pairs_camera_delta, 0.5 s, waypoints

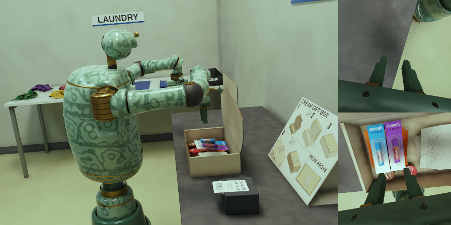R 163 32 1536, 11 95 29, 12 28 -95, 34. L 53 -63 1812, 8 96 26, -100 8 0, 30. Base. Camera 638, -8 -96 -27

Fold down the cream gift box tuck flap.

R: position x=+0 y=-80 z=-78 rotation rx=+3.6 ry=-32.5 rz=-10.9 | L: position x=+0 y=+0 z=+0 | base forward=+0 left=+0 turn_left=+0.0
